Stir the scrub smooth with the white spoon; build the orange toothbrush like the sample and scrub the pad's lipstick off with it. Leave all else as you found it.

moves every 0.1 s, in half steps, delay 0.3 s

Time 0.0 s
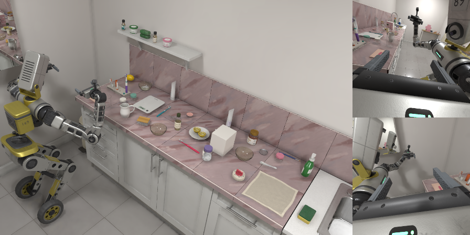C535 R364764698432507573572488569110e388829642 L279785777574507433433500426110e195830782

hold
R500498500 L500498500
R500490500e500490500 L500490500e500490500
R500480500e500480500 L500480500e500480500
R500470500e500470500 L500470500e500470500
R500462500e500462500 L500464500e500462500
R500454500e502454500 L500454500e500456502
R500450500e504450500 L500450500e500454504
R500458500e502458500 L500458500e500458502
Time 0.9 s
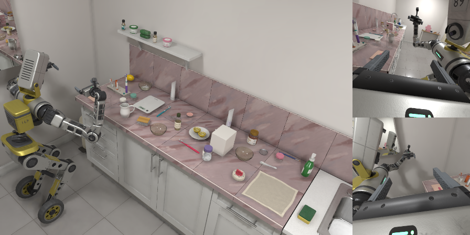C535 R364759698432507573572488569110e388823642 L279780777574507433433500426110e195823782

R500462500e500462500 L500462500e500462500
R500462500e500462500 L500462500e500462500
R500462500e500462500 L500462500e500462500
R500464494e498464500 L498454494e498460500
R499500490 L499496490502500500500
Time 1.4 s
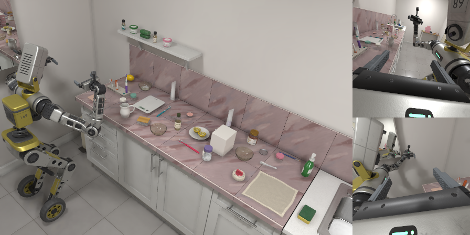C535 R364747698432507573572488569110e389811642 L280769777574507433433499426110e196812782

R499496490
hold
L499496490502500500500
hold
L498496492e506506502
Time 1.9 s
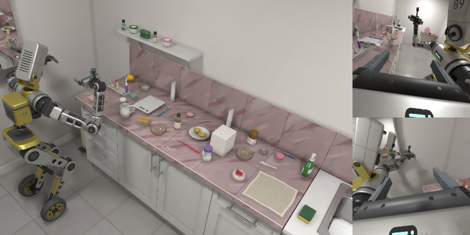C535 R364745699432507573572488569110e389810642 L280768778573506432432498426110e196811782

L498496494e516516503
Le522522505
Le524522505
hold
hold
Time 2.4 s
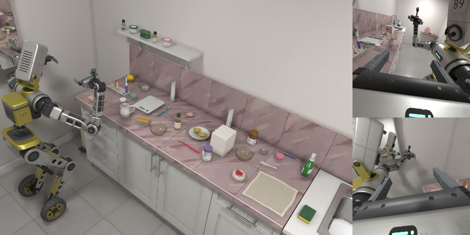C535 R364745698432507573572488569110e389810642 L280767777574506433432499426110e198814783

hold
hold
hold
B500500493
B500500483
B500500471
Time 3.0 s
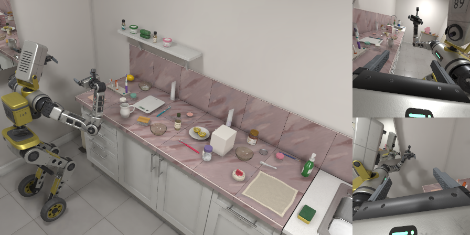C535 R364745698432507573572488569110e389810642 L280767777574506432432499426110e200816783

R500498498 B500500460
L502500500 B500500450
R500500498 B500500442
B500500435
B500500429
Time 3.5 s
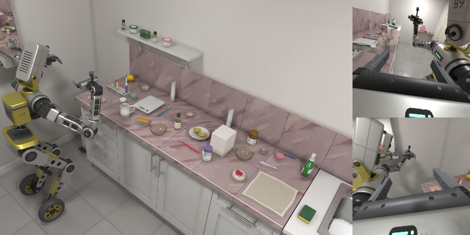C535 R365745686441507580579488560110e384810628 L292767775565506424424499435110e213816791

B500500424
B500500422
R500500498 L500500498 B500500422
B500500423
B500500426
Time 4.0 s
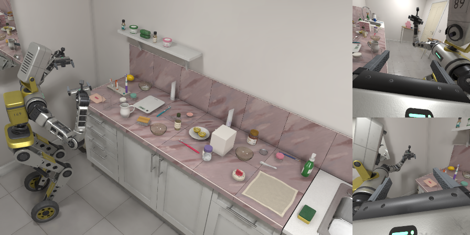C535 R364745660465507593592488536110e366810599 L317767766542506409409499458110e246816801

B500500430
B500500437
B500500445
R500500502 B500500454
L500500502 B500500463
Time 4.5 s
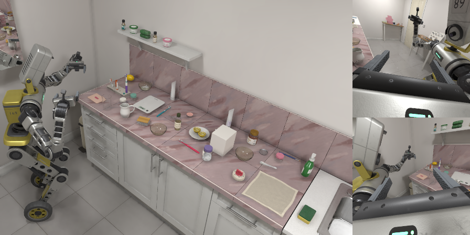C535 R355745635491507599599488510110e341810576 L338767749516506402401499484110e279816803

B500500474
R502498502 B500500486
L498500502
hold
hold
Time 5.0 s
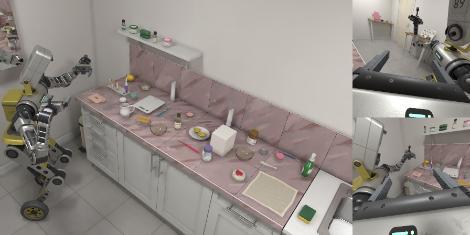C535 R349745625503507600599488498110e328810568 L347767740504506400400499496110e295816801

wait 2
R500494500 L500494500
R500484500e500484500 L500484500e500484500
R500472500e498470500 L500472500e498470500
R500460500e500460500 L500460500e500460500
R500452500e502452500 L500452500e504454502
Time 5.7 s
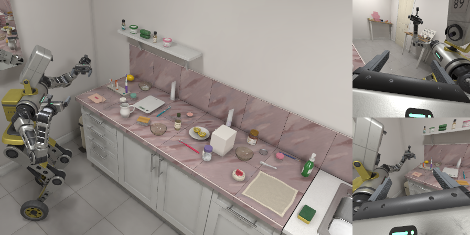C535 R349744625503507600599488498110e328808568 L346767741504506400400499496110e295814801

R500448500e502450498 L500448500e504452502
R500454500e500454498 L500454500e502456500
R500460500e500460500 L500460500e500458500
R500460500e500460500 L500460500e500460500
R500462500e500462500 L500462500e500462500
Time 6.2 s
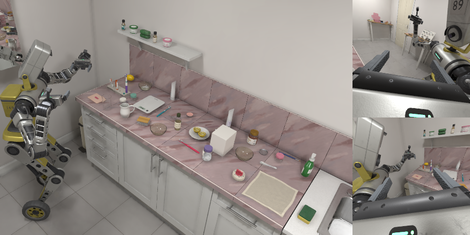C535 R349731625503507600599488498110e328796568 L346754741504506400400499496110e295802801

R500464500e500464500 L500464500e500464500
R500466500e500466502 L500466500e500464500
R500462500e500462502 L500462500e500462500
R500460500e500460500 L500460500e500460500
R500460500e500460500 L500460500e500460500
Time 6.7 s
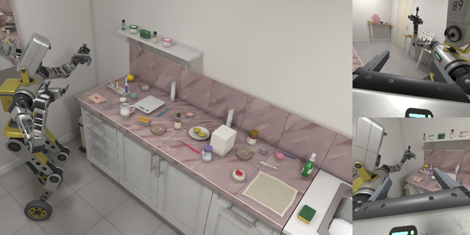C535 R349721625503507600599488498110e328786568 L346744741504506400400499496110e295792801

R500460500e500460500 L500460500e500460500
R500460500e500460500 L500460500e500460500
R500462500e500462500 L500462500e500462500
R500464500e500464500 L500464500e500464500
R500470500e498470500 L500470500e498468498
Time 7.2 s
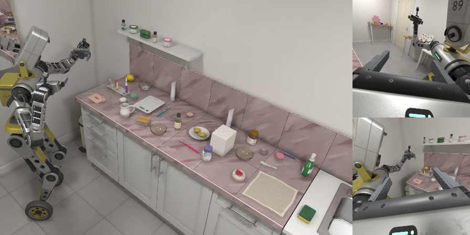C535 R349710625503507600599488498110e328775568 L346733741504506400400499496110e295781801

R500480500e496480502 L500480500e494476496
hold
hold
hold
hold
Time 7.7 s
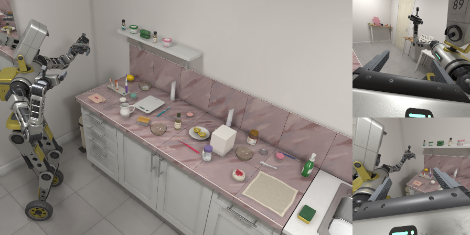C535 R349703625503507600599488498110e328768568 L346726741504506400400499496110e294774801

hold
B501500499
B505500493
B513500482
B522499470
R504502498 B531499459
